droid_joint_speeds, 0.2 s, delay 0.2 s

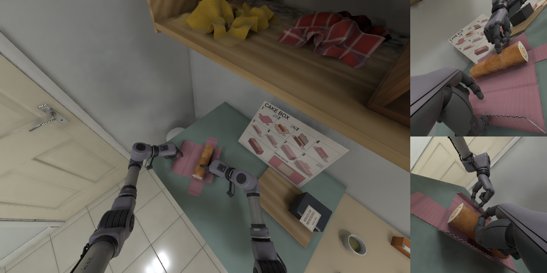R joints 2 -2 89 -132 60 104, 485 -36 41, 30 21 -93, 46 82 33, 0, tips 32 78 94, 27 110 121, 5 40 64, -11 37 59, -27 36 55. L joints 29 13 46 -109 74 81, 576 165 30, 13 -32 -94, -28 90 -34, 18, tips 14 -24 121, 23 -70 125, 5 -44 66, -12 -42 58, -27 -39 53. Torso joints 566. Base. Head 0 57. Camera 230 0 786, 54 0 -84, 0 -100 0

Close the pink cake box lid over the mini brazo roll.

[0.00, 0.00, 0.00, 0.00, 0.00, 0.00, 1.00, 0.000, 0.000, 0.000, 0.000, 0.000, 0.000, 0.000, 0.000, 0.000, 0.000, 0.000, 0.000, 0.000, 0.000, 0.000, -0.01, 0.00, 0.00, 0.00, 0.00, 0.00, 0.64, 0.003, 0.021, 0.001, 0.002, -0.026, -0.001, 0.000, 0.001, 0.005, 0.000, 0.005, 0.007, -0.001, -0.003, 0.008, 0.000, 0.000, 0.000, 0.00, 0.00, 0.00]
